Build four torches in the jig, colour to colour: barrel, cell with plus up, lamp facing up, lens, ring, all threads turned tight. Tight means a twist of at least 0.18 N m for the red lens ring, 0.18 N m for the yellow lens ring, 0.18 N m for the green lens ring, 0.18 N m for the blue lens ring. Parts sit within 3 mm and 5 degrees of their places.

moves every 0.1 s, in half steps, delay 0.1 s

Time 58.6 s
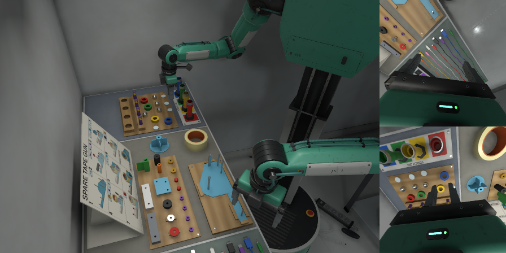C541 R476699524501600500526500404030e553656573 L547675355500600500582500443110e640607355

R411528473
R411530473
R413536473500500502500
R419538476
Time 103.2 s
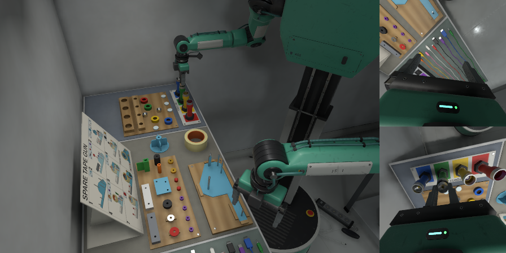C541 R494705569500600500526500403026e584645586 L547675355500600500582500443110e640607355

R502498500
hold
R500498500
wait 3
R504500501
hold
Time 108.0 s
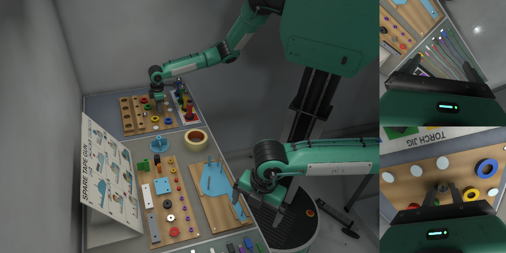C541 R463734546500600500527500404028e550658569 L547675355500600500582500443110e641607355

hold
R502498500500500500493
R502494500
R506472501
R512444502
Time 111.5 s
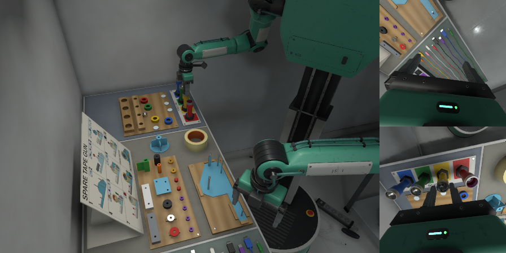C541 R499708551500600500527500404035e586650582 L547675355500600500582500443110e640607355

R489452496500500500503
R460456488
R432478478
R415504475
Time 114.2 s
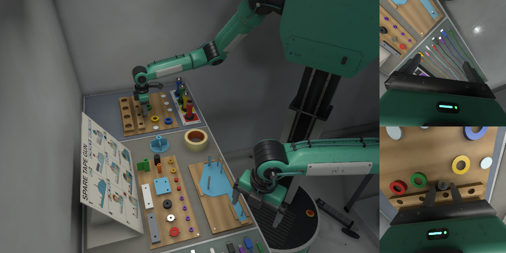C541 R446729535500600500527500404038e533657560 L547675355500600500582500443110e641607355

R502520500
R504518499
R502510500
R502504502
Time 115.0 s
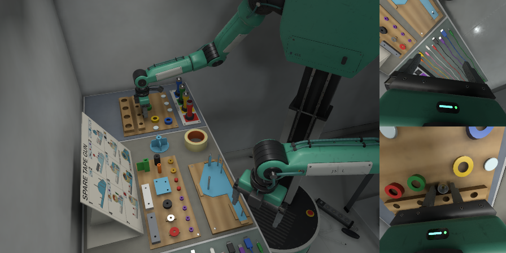C541 R446734535500600500527500404027e533657559 L547675355500600500582500443110e641607355

R502498500
hold
R504494501500500502493
R508474501500500502504
R514450500500500500500
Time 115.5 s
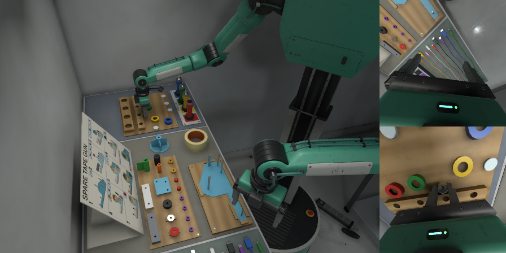C541 R446732535499600500527500404026e534657560 L547675355500600500582500443110e641607355

R534432499
R556426497
R576432496e557504532
R586444495
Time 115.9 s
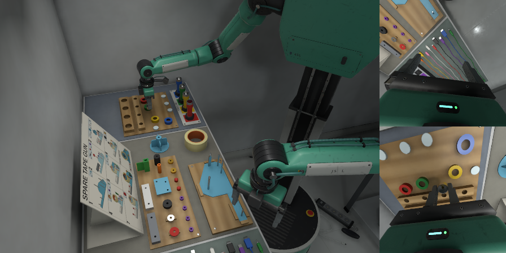C541 R457717535499600500527500404026e543657567 L547675355500600500582500443110e641607355

R594454496
R597462497
R597468497
R599472497
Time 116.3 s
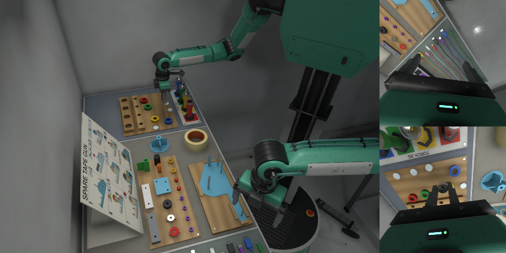C541 R479707533499600500526501403026e560657574 L547675355500600500582500443110e641607355

R601474497
R599478497
R585484497500498498500
R568492498
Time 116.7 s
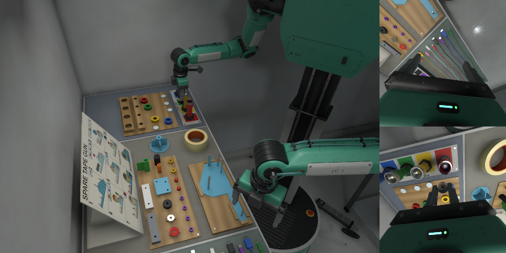C541 R497703533499600500527501404026e577654577 L548675355500600500582500443110e640607355

R548502499
R528506500
R516506502
R508504501
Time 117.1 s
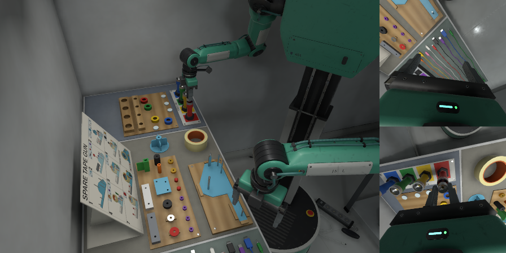C541 R504704532500600500527500404026e584653578 L547675355500600500582500443110e640607355

hold
R502500500
hold
hold
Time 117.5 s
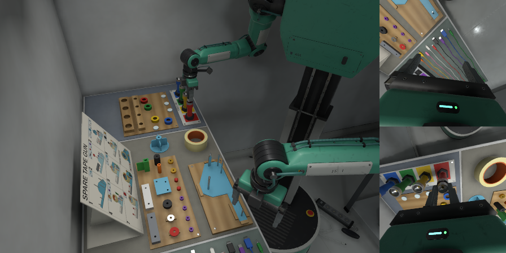C541 R504705532500600500527500404026e584653578 L547675355500600500582500443110e640607355

hold
R502498502
R502500502
R504504501
R504508501
R502510502
R502510502
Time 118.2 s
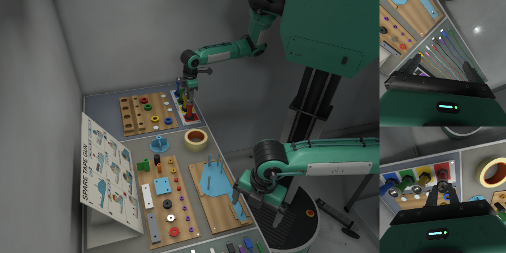C541 R504706532500600500527500404026e585653577 L547675355500600500582500443110e640607355

R504508499500500500510
R504504499498500500509
hold
hold
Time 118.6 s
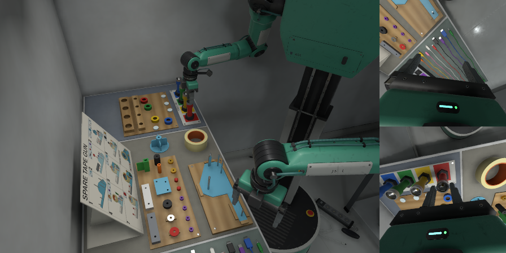C541 R504708532500600500527500404035e585654577 L547675355500600500582500443110e640607355

hold
hold
R498472498
R487450494500500500503
R458466478
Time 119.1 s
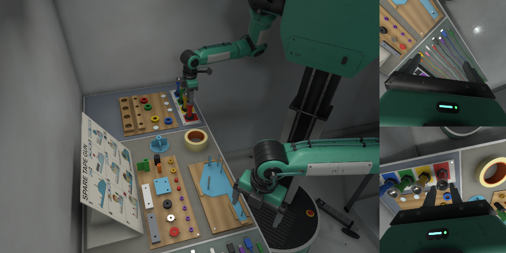C541 R502702531500600500527500404038e583654578 L548675355500600500582500443110e640607355

R434496464
R421524458502502500500
R421546458
R425556461500500502500
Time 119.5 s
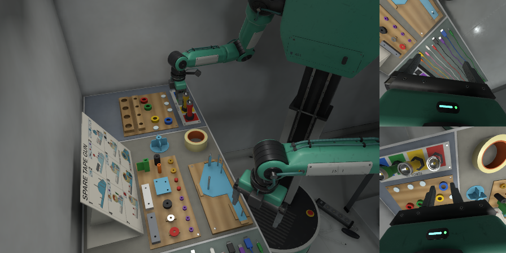C541 R486707523501600500526500403038e565659571 L547675355500600500582500443110e640607355

R430560464
R432562464
R434560464
R443554468
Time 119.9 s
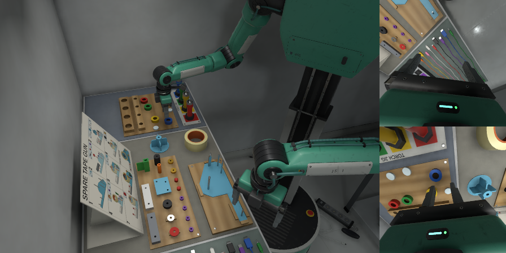C541 R471722515501600500527500404038e551663560 L548675355500600500582500443110e641607355

R454546475
R469534484
R482522491
R493512495500502502500
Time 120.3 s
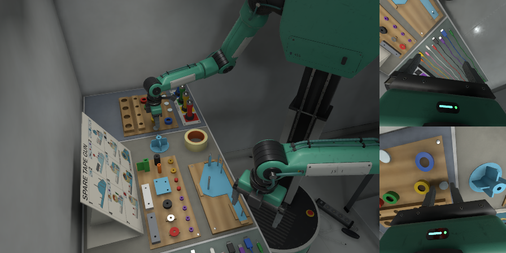C541 R462730510500600500527500404038e544664554 L547675355500600500582500443110e641607355

R498504500
R500500500
hold
hold
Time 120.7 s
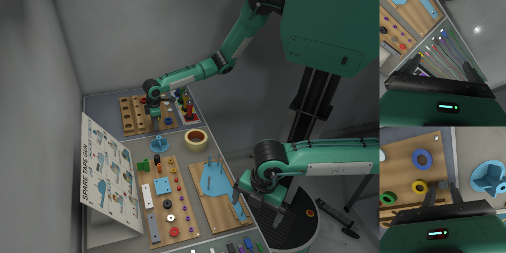C541 R462731510500600500526500403038e543664553 L547675355500600500582500443110e641607355

hold
R504508501
R506518499
R504516499
R502508500
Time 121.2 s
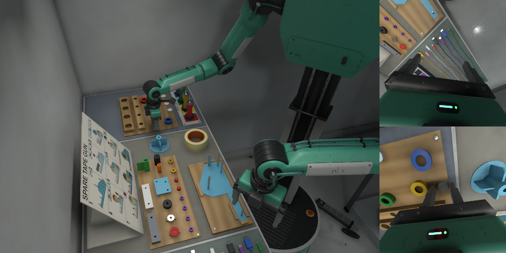C541 R462734510500600500526500403038e543665552 L547675355500600500582500443110e641607355

R502504502
hold
hold
R504496499500500500484
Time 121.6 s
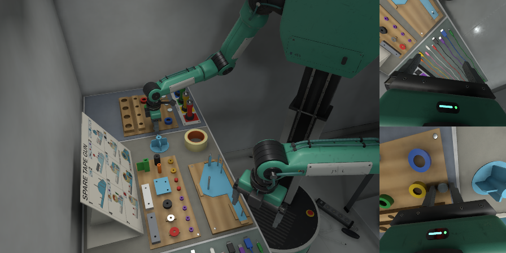C541 R462735510500600500526500403038e543665552 L547675355500600500582500443110e641607355

hold
R502498500
R502498502500500500493
R502494502
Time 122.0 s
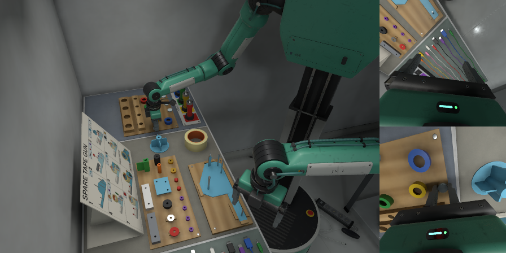C541 R462735510500600500526500403026e543665552 L547675355500600500582500443110e641607355

R507472503
R513448504
R528428514
R546418523e536492537
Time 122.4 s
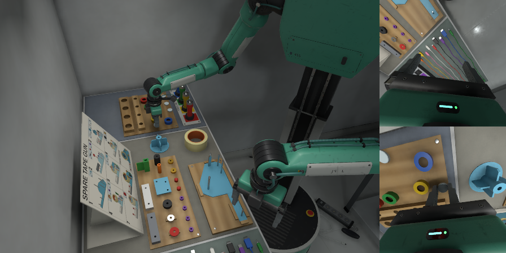C541 R465725512500600500526500403026e546664556 L547675355500600500582500443110e641607355

R566424532e551492541
R576436537500498498500
R581446540
R584454544
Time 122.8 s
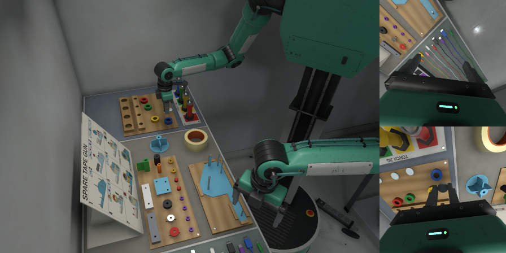C541 R480710519500600500526500404026e559661567 L548675355500600500582500443110e641607355

R586460548
R588466545
R579478541
R564492533
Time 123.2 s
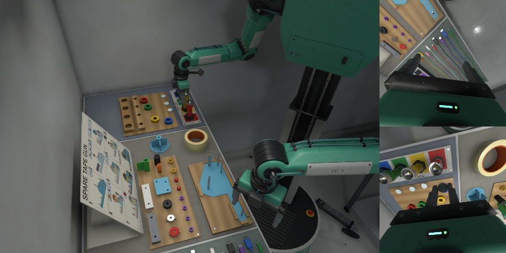C541 R498703529500600500526500404026e577656576 L548675355500600500582500443110e641607355

R542506522
R524514512
R511512506
R505508503
